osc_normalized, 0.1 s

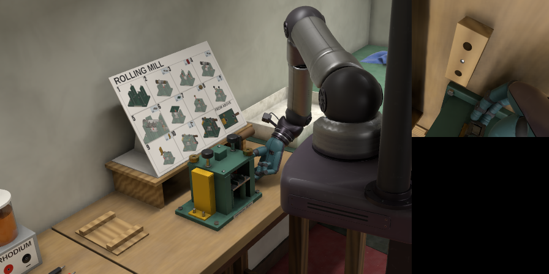R 427 -252 63, 41 91 1, 0 1 -100, 19, tips 16 31 125, 24 64 125, 6 64 125, -10 43 56, -22 41 51. Camera -195 950 798, 48 -77 -42, -86 -50 -6

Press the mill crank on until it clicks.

[-0.003, -0.009, 0.000, 0.000, 0.000, -0.001, 0.91, 0.000, 0.000, 0.000, 0.000, 0.000, 0.000, 0.000, 0.000, 0.000, 0.000, 0.000, 0.000, 0.000, 0.000, 0.000]
